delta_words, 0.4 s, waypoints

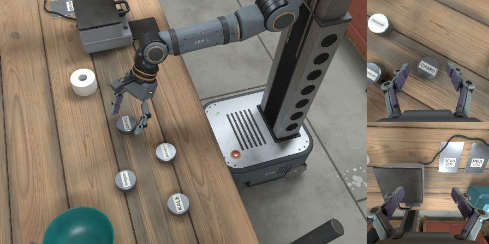R -306 776 1070, 0 100 0, -29 0 96, 106. L -138 909 634, -34 87 -36, -73 0 69, 86. Camera 940, 2 82 57, 100 -2 0

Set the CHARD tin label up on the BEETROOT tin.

R right 0 L down 7 away 1 tipaway 0 close 40
